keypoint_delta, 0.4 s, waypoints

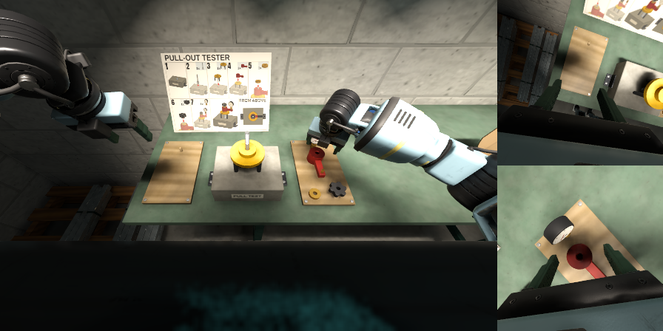R 259 455 429, 19 93 30, 86 -1 -50, 85. L -276 289 302, -3 94 33, 100 0 8, 68. Base. Head 0 53. Camera 542, 0 80 60, 100 0 0

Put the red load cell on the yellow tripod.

R496523499509499494486502507
